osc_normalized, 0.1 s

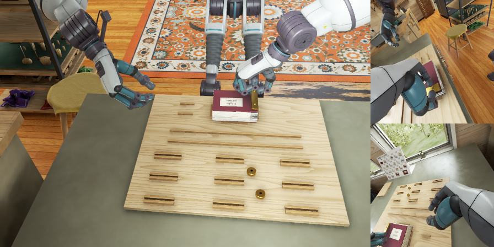R 692 -252 166, -21 77 -60, 94 -1 -35, 16, tips 21 40 154, 30 76 154, 6 76 154. L 579 59 70, -2 11 -99, -10 99 11, 4, tips 24 -39 135, 27 -71 135, 9 -55 79. Base. Camera 1431 -30 772, -71 -11 -70, -11 99 -5

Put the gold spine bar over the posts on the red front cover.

[0.000, 0.000, 0.000, 0.000, 0.000, 0.000, 0.73, 0.000, 0.000, 0.000, 0.000, 0.000, 0.000, 0.000, 0.000, 0.000, 0.000, 0.000, -0.004, 0.000, 0.000, 0.000, 1.00, 0.000, 0.000, 0.000, 0.000, 0.000, 0.000, 0.000, 0.000, 0.000, 0.000, 0.000, 0.000]
